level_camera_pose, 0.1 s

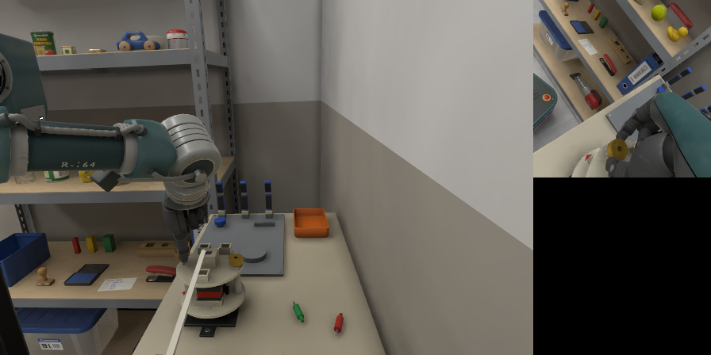R -159 280 494, -1 100 1, -37 -1 93, 11, tips 15 29 124, 15 65 125, 7 44 66, -10 42 58, -21 41 53. Base. Camera 397, -1 30 95, 100 4 0
R460570374499600501463499593011t500500500i500500500m500500500r500500500l500500500 B500500500

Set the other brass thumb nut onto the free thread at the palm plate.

R460571373499600501463499593000t501506499i501494499r500501499
